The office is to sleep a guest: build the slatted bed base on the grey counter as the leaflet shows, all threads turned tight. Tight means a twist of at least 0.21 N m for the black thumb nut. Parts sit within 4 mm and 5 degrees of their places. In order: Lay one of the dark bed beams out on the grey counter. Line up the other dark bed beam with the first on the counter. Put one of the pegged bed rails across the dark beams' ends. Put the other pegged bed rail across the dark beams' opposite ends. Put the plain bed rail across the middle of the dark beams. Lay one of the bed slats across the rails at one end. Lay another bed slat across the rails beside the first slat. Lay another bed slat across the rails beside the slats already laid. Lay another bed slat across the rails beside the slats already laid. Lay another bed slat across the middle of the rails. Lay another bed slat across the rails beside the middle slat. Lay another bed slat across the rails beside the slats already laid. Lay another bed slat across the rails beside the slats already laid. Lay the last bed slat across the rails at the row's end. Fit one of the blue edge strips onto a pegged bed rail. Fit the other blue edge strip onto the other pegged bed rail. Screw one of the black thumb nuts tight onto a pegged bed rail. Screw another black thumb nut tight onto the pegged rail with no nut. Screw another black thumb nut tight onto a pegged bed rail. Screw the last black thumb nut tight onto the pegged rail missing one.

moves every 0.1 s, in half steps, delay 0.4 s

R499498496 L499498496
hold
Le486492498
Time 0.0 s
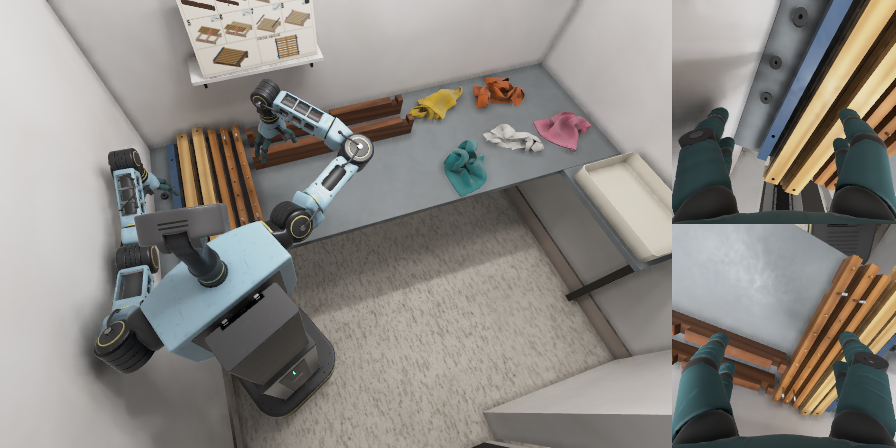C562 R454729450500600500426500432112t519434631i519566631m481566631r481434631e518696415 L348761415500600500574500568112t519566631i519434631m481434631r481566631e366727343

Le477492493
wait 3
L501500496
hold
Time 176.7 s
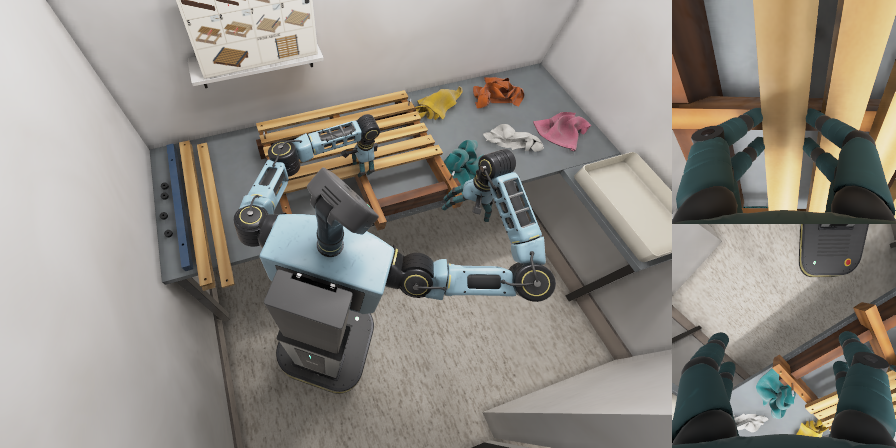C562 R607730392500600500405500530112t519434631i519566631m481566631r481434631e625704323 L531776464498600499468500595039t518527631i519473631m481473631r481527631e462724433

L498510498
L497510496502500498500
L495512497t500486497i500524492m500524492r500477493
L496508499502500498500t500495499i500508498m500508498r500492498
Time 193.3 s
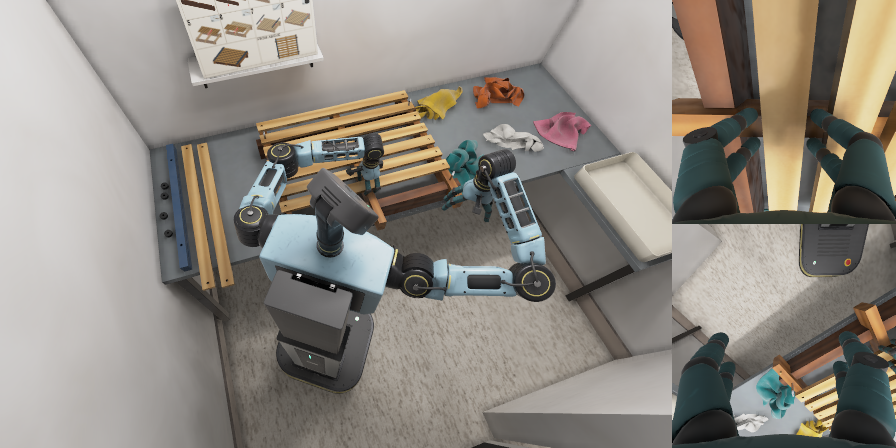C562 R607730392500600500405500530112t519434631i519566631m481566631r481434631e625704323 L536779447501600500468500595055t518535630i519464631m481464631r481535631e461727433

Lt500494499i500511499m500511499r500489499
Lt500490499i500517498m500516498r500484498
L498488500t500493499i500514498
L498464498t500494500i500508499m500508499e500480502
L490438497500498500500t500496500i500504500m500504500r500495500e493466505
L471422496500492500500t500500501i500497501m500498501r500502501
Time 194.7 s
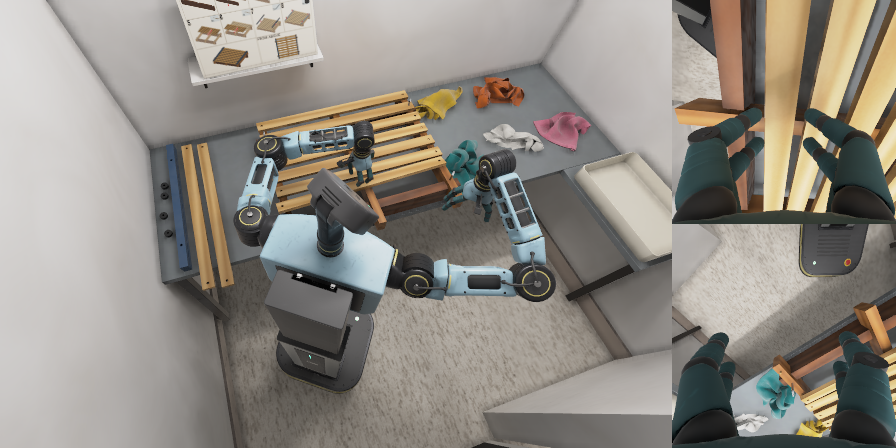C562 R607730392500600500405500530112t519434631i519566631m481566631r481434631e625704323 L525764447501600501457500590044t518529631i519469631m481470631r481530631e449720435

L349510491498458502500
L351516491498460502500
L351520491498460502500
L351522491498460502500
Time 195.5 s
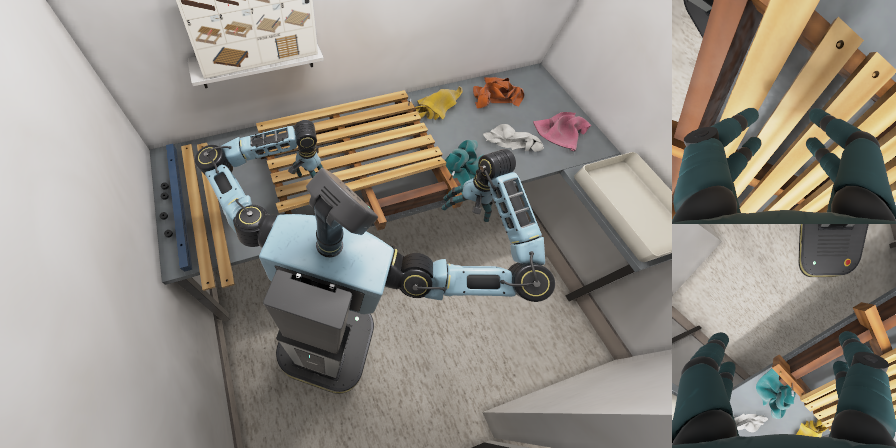C562 R607730392500600500405500530112t519434631i519566631m481566631r481434631e625704323 L481762444501600501423500563052t518534631i519466631m481466631r481534631e405721422

L357532488498460502500
L359536488498460502500
L359538488500458502500
L361542486500458502500e473476397
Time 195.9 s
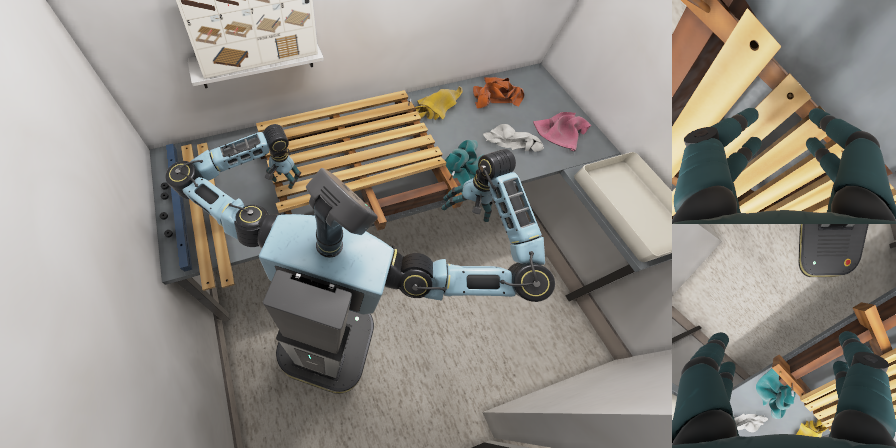C562 R607730392500600500405500530112t519434631i519566631m481566631r481434631e625704323 L455767443501600500409501542052t518534631i519466631m481466631r481534631e388719404

L362546484500460502500
L364552485500460502500
L366556485500462502500
L366560485500462502500
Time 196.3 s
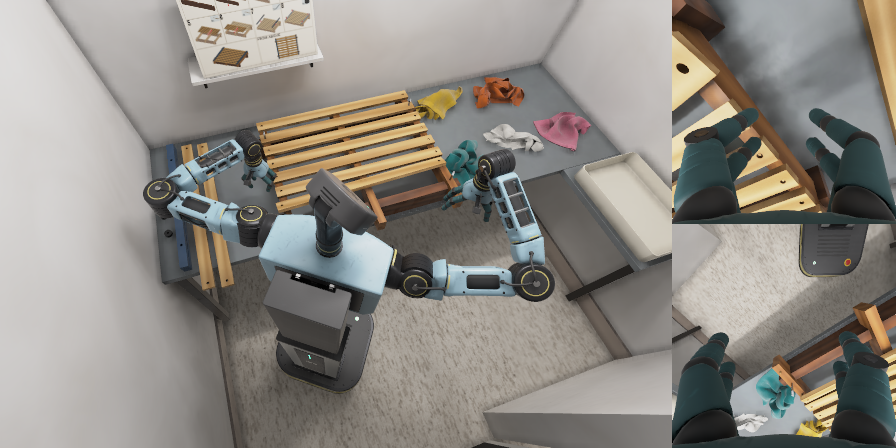C562 R607730392500600500405500530112t519434631i519566631m481566631r481434631e625704323 L432772441501600500402501521052t518534631i519466631m481466631r481534631e379714385

L370560482500462502500
L372562482500462502500
L384556482500466502500
L403548486500472502500e500502488
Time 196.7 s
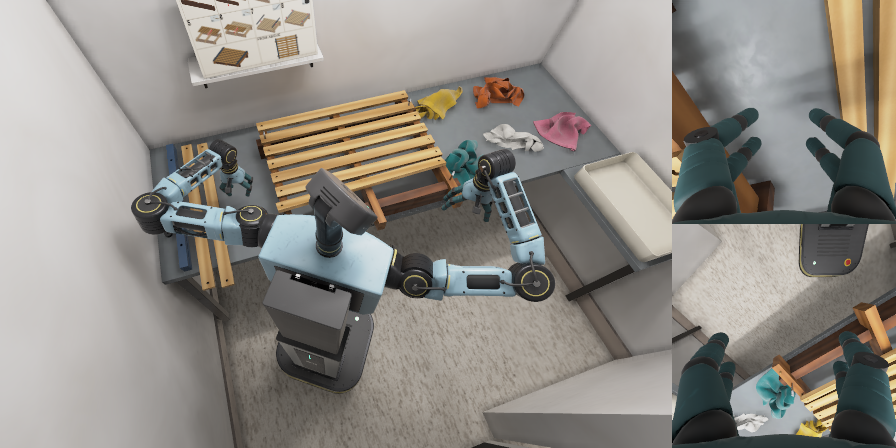C562 R607730392500600500405500530112t519434631i519566631m481566631r481434631e625704323 L410781439501600500400501498052t518534631i519466631m481466631r481534631e377710371

L432538490500480502500e499506494
L465530493
L486522498
L498516498
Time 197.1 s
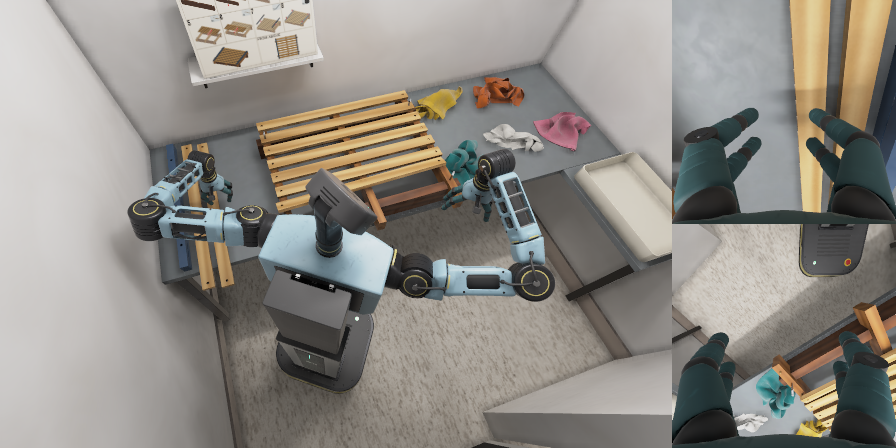C562 R607730392500600500405500530112t519434631i519566631m481566631r481434631e625704323 L389791437501600499403501477052t518534631i519466631m481466631r481534631e377708366

hold
hold
hold
hold
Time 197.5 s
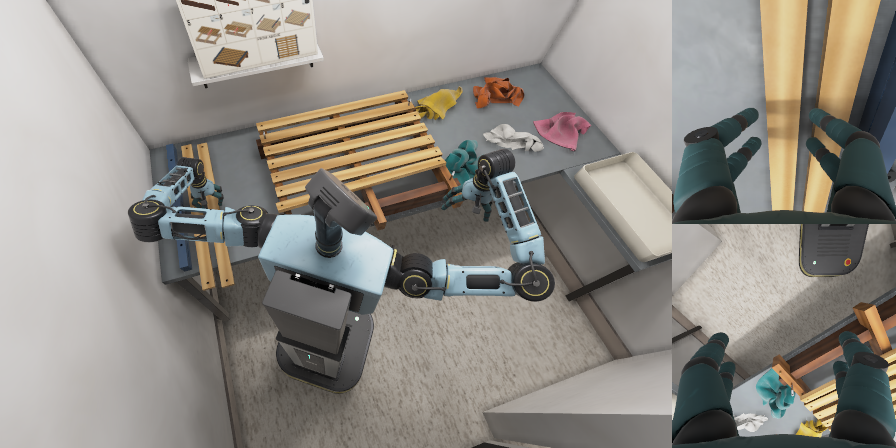C562 R607730392500600500405500530112t519434631i519566631m481566631r481434631e625704323 L380796435500600499405500469052t518534631i519466631m481466631r481534631e377709366

L500500498
L504498497
L520486501500508500500
L545470504498516498500
L576452507498526498500
L598440508495532497500
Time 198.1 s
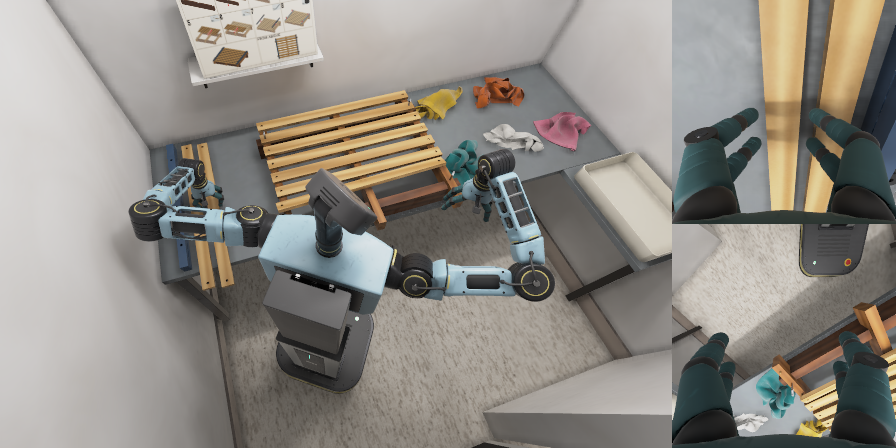C562 R607730392500600500405500530112t519434631i519566631m481566631r481434631e625704323 L380798435500600499405500469052t518534631i519466631m481466631r481534631e377710367

L613432510493538497500
L619430511493540497500
L623432513493542495500
L625434510493542495500
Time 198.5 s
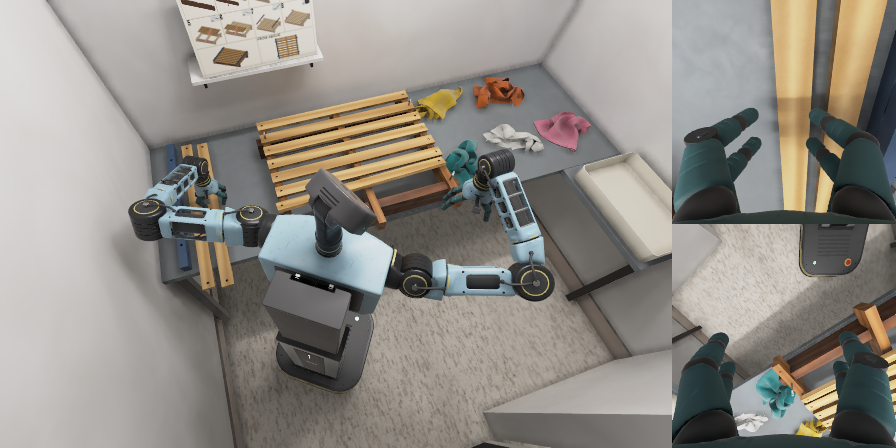C562 R607730392500600500405500530112t519434631i519566631m481566631r481434631e625704323 L386794436500600499403500476052t518534631i519466631m481466631r481534631e377709367

L629438510493542493500
L631444509493542493500
L633450509493542493500
L635458509493542493500
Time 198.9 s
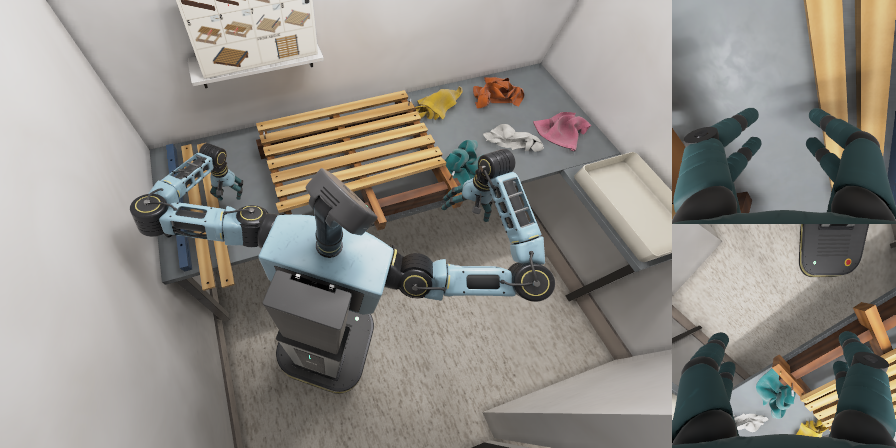C562 R607730392500600500405500530112t519434631i519566631m481566631r481434631e625704323 L405783438501600495400501497052t518534631i519466631m481466631r481534631e377710372

L637464509495542493500
L639472508495542491500
L641478508495542491500e561524612
L640484506495542491500
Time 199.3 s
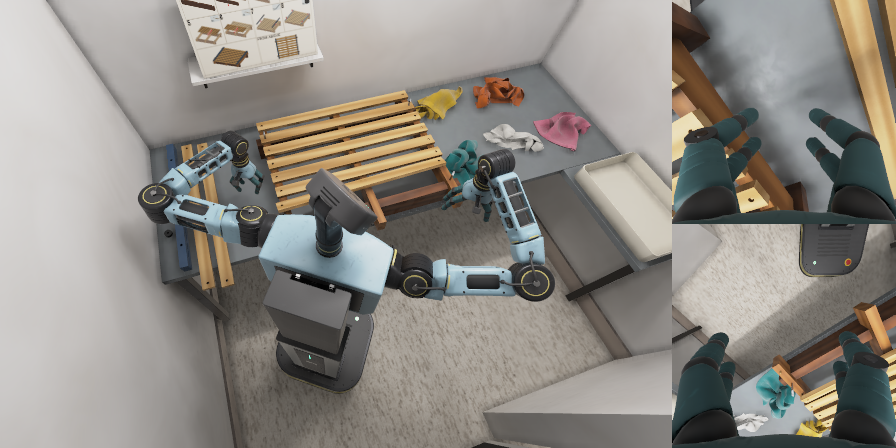C562 R607730392500600500405500530112t519434631i519566631m481566631r481434631e625704323 L426774440502600491402504520052t518534631i519466631m481466631r481534631e379713384

L640488506495542491500
L640492504495542491500
L640494506496540488500
L642496506496540488500
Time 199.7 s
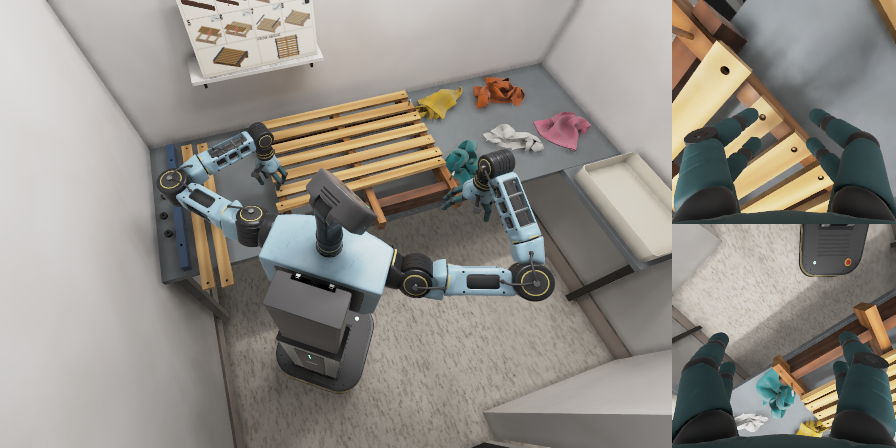C562 R607730392500600500405500530112t519434631i519566631m481566631r481434631e625704323 L448769442504599487410509542052t518534631i519466631m481466631r481534631e386719402

L642498506496540486500
L642500506496542486500
L640500506496542486500
L640500506496540486500e628502544
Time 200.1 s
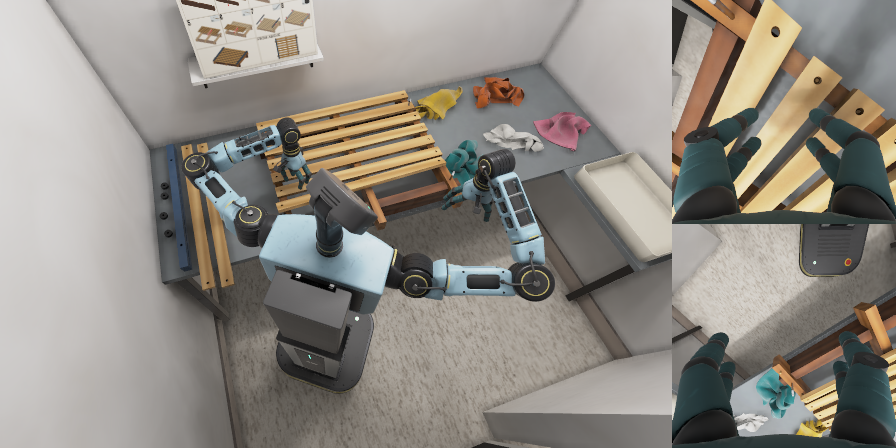C562 R607730392500600500405500530112t519434631i519566631m481566631r481434631e625704323 L471767443505598482423515562052t518534631i519466631m481466631r481534631e401722418

L638498506496540486500
L632498507496538486500
L612498506498532486500
L588500506498524488500
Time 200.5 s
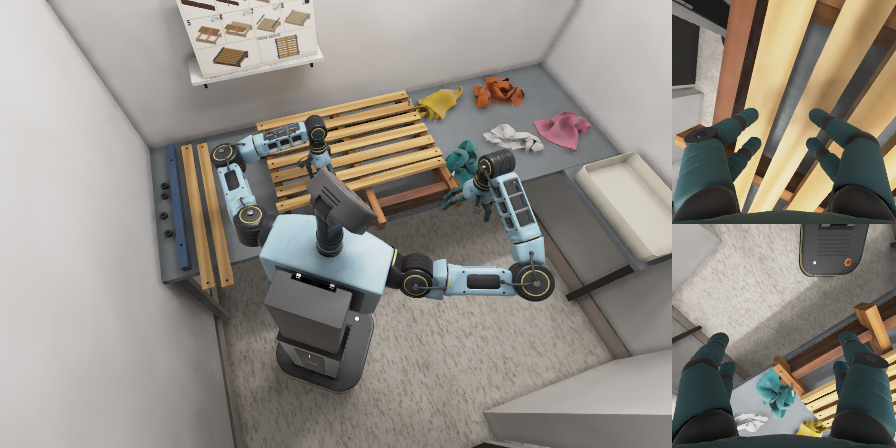C562 R607730392500600500405500530112t519434631i519566631m481566631r481434631e625704323 L494767445506597478440521577052t518534631i519466631m481466631r481534631e420724430

L553506504499516492500
L525512503
L504514501
L498512500502500498500
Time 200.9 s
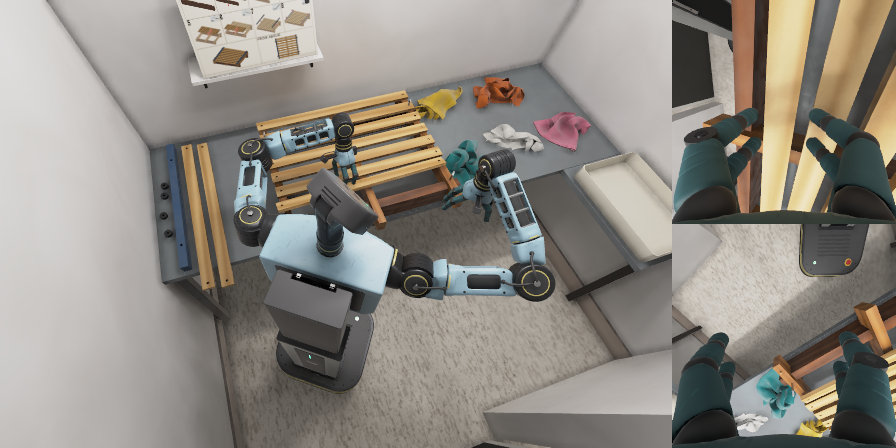C562 R607730392500600500405500530112t519434631i519566631m481566631r481434631e625704323 L516767446507596474460527588052t518534631i519466631m481466631r481534631e441724435

hold
hold
hold
hold
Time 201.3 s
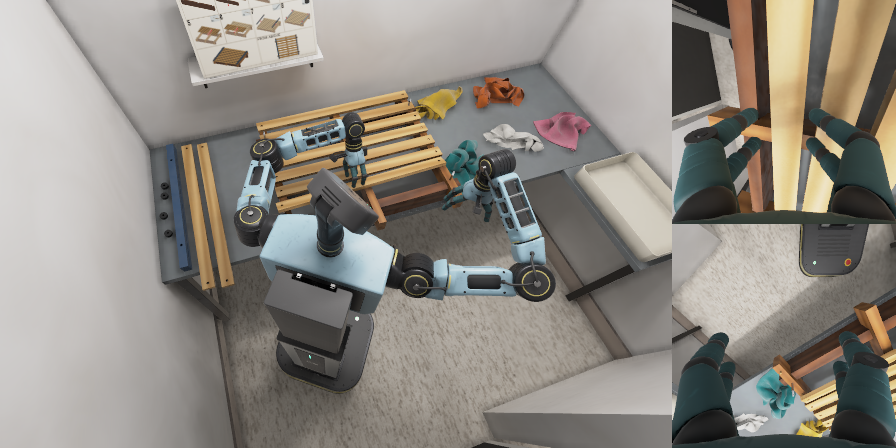C562 R607730392500600500405500530112t519434631i519566631m481566631r481434631e625704323 L523768446508596472467529590052t518534631i519466631m481466631r481534631e448725435

L499510496
L501520494
L501528492
L501528492
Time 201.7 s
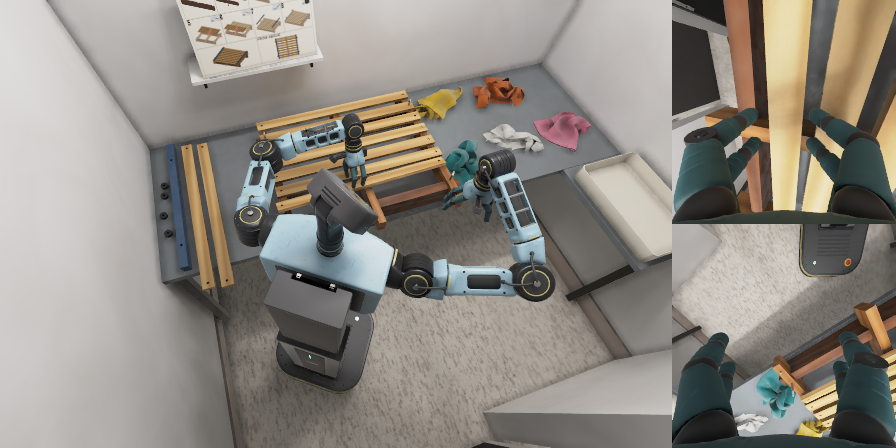C562 R607730392500600500405500530112t519434631i519566631m481566631r481434631e625704323 L523769447509596473467528590052t518534631i519466631m481466631r481534631e447725435

L501530490
L501528490
L499520492
hold
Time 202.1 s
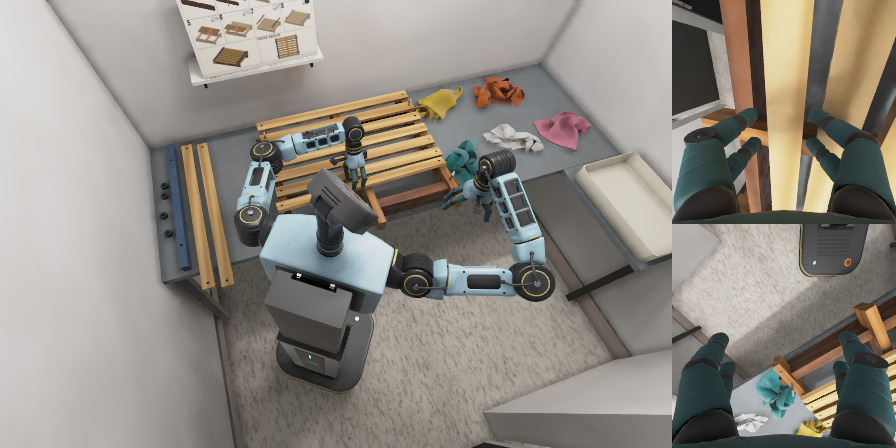C562 R607730392500600500405500530112t519434631i519566631m481566631r481434631e625704323 L524772446509596473467528590052t518534631i519466631m481466631r481534631e447727434

hold
Lt500495500i500505500m500505500r500495500
hold
Lt500495500i500505500m500505500r500495500
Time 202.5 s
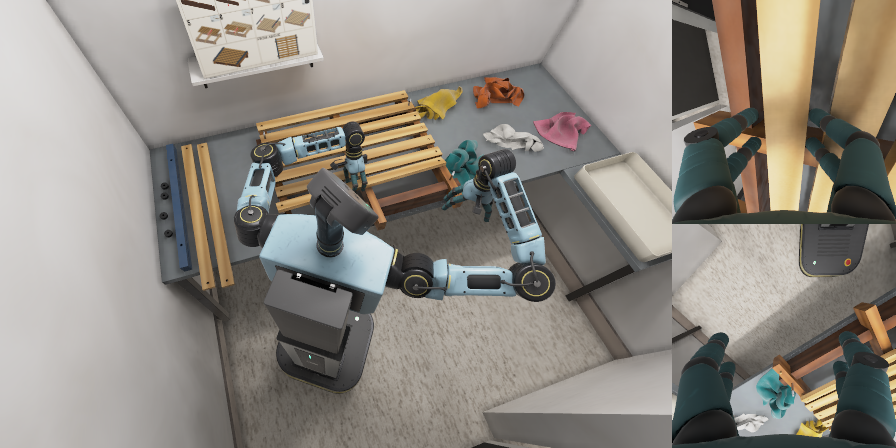C562 R607730392500600500405500530112t519434631i519566631m481566631r481434631e625704323 L524776445509596473467528590052t518534631i519466631m481466631r481533631e447729434

Lt500500499i500505500m500505500r500501500
Lt500501500i500505500m500505500
Lt500494499i500507499m500507499r500492499
Lt500481495i500522493m500523492r500472491
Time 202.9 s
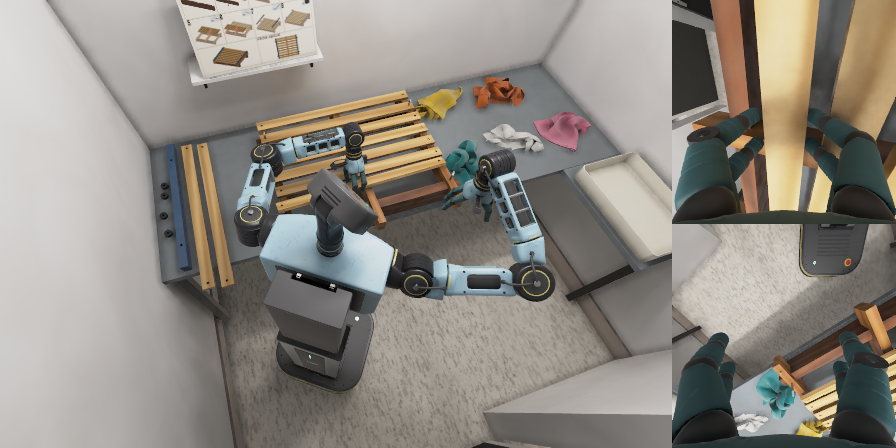C562 R607730392500600500405500530112t519434631i519566631m481566631r481434631e625704323 L524777445509596473467528590045t518530631i519469631m481469631r481530631e447729434

Lt500470488i500537483m500537482r500457480
Lt500470488i500541480m500541479r500456478
Lt500473490i500539481m500539481r500460481
Lt500476491i500537483m500537482r500463483
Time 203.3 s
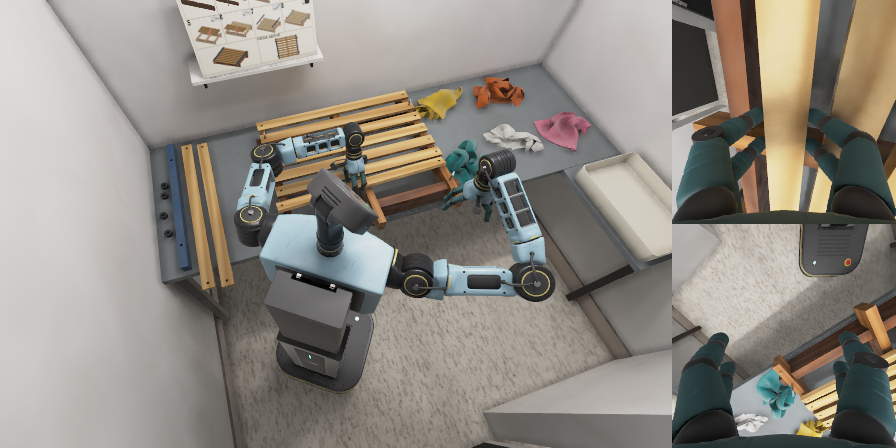C562 R607730392500600500405500530112t519434631i519566631m481566631r481434631e625704323 L524777445509596473467528590041t518530631i519473631m481473631r481530631e447729434

Lt500477492i500535484m500535484r500465485
Lt500478493i500534486m500534485r500466486
Li500533486m500533486r500467487
Lt500479493
L500496498502500500500i500532487m500532487r500468488
L500492498506500501500t500479494
L502488498511500505500
L502486498513502504500i500531487
L502486498515502506500
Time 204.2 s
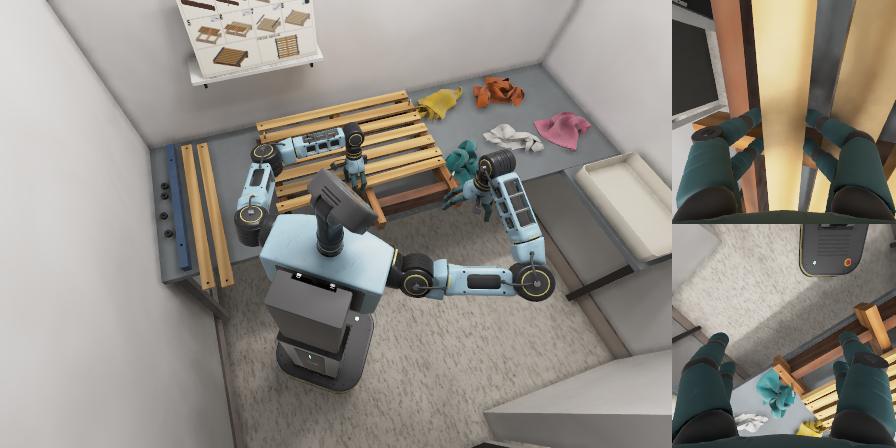C562 R607730392500600500405500530112t519434631i519566631m481566631r481434631e625704323 L524777445509596473467528590039t518527630i519473631m481473631r481527631e447729434

L502486498515502506500
L502488498515502506500
L504490497517502506500
L507492495519502505500
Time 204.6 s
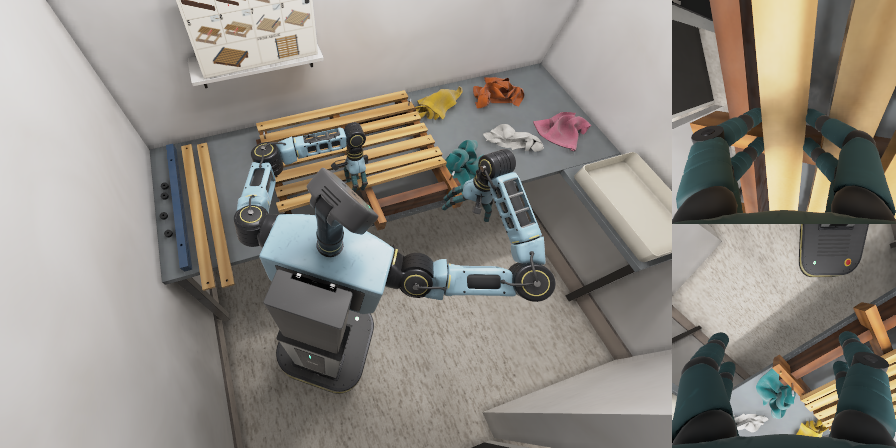C562 R607730392500600500405500530112t519434631i519566631m481566631r481434631e625704323 L525776445507597477467524591039t518527630i519473631m481473631r481528631e448728434

L509492495521504505500
L509494495521504505500
L508494497519504505500e514482500
L504494497515502504500t500480494i500530488m500531487r500469488
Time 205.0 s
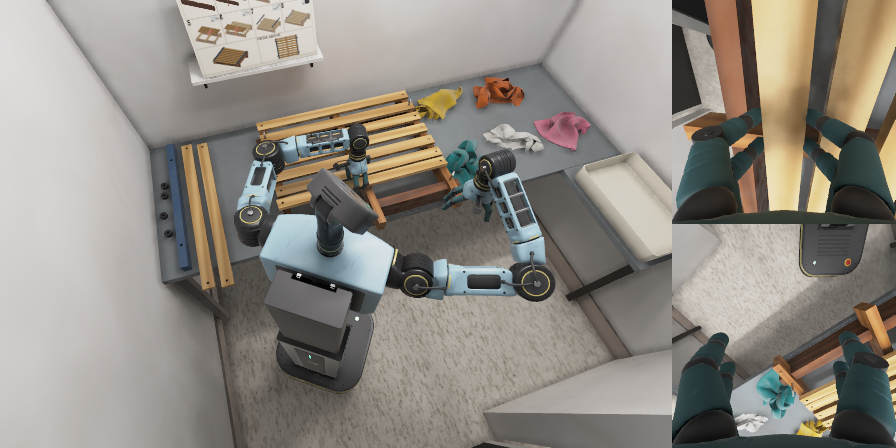C562 R607730392500600500405500530112t519434631i519566631m481566631r481434631e625704323 L525774445503599485467515593039t518527630i519473631m481473631r481528631e449726434

L502496498
L500498498504500501500
hold
hold
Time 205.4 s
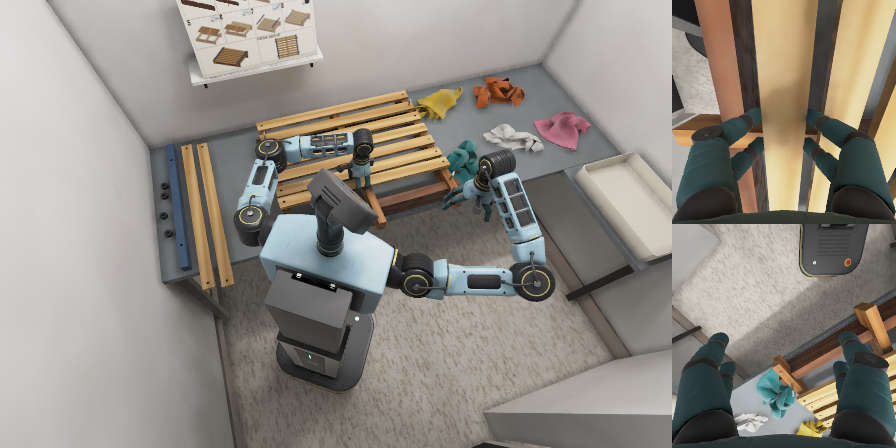C562 R607730392500600500405500530112t519434631i519566631m481566631r481434631e625704323 L527773445499600497469503595039t518527630i519473631m481473631r481528631e452724435

hold
L497498496
L497500496
hold
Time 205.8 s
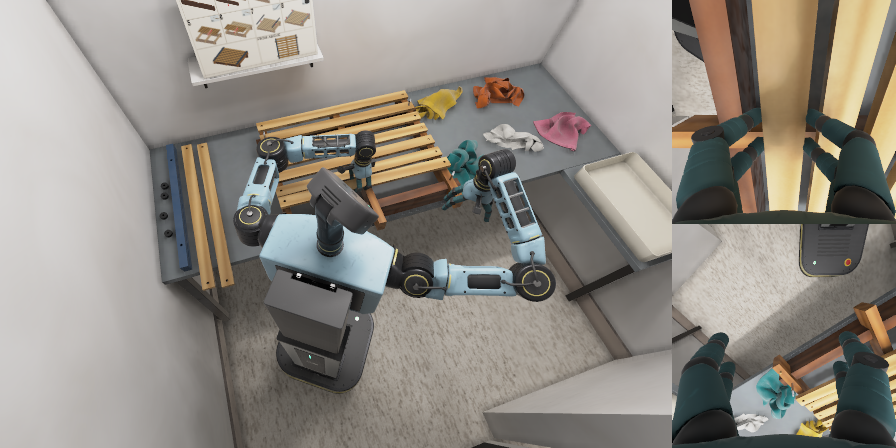C562 R607730392500600500405500530112t519434631i519566631m481566631r481434631e625704323 L528773445498600500469499595039t518527630i519473631m481473631r481528631e453722435

L498502498
L498506498
L498510498
L498512498
L496514499
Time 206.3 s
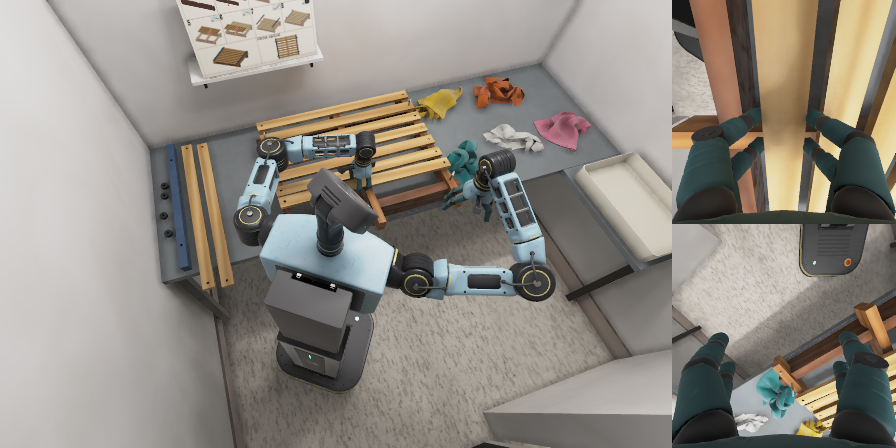C562 R607730392500600500405500530112t519434631i519566631m481566631r481434631e625704323 L528773444498600500469499595039t518527630i519473631m481473631r481528631e453722435

L496516499
L496516499
L498516498
L498514498
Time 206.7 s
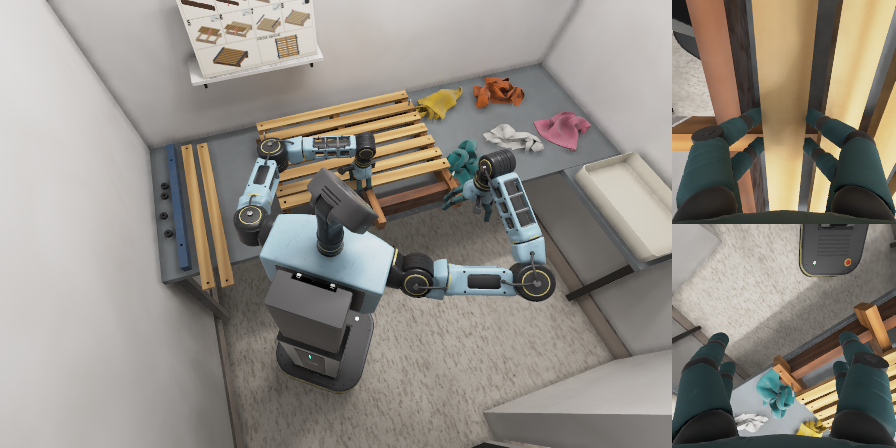C562 R607730392500600500405500530112t519434631i519566631m481566631r481434631e625704323 L528775444498600501469499595039t518527630i519473631m481473631r481528631e453723434

L497512496501500496500
L495508497503500495500t500485496i500524491m500524491r500476492
L495506497t500495499i500508498m500508498r500491498
L498504498502500498500t500501500i500499500m500499500r500501500
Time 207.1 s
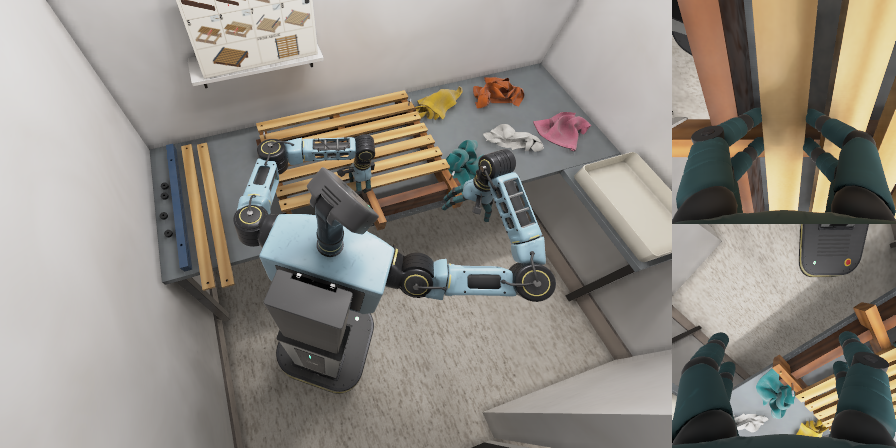C562 R607730392500600500405500530112t519434631i519566631m481566631r481434631e625704323 L528778444498600500469499595039t518527630i519473631m481473631r481528631e453725434

Lt500503500i500497500m500497500r500503500
Lt500505500i500495500m500495500r500505500
Lt500506500i500494500m500493500r500506500
Lr500506500
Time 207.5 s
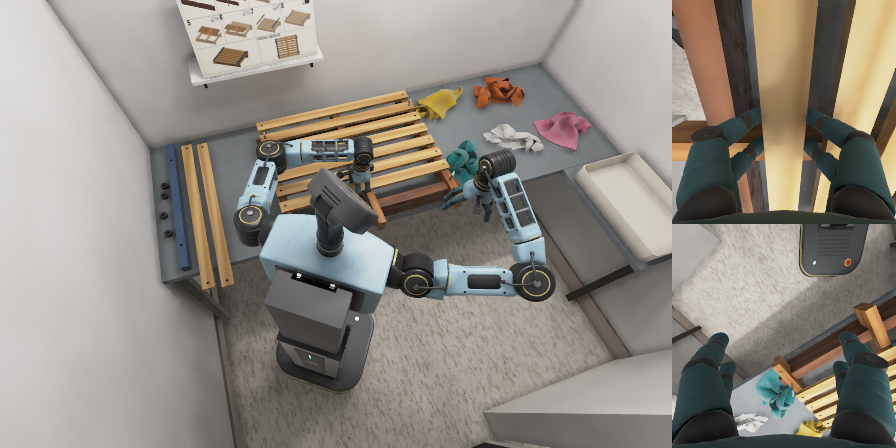C562 R607730392500600500405500530112t519434631i519566631m481566631r481434631e625704323 L527779444500600502469498595040t518528630i519472631m481472631r481528631e451725434

Lm500495500
Li500499500m500496500r500501500
hold
hold
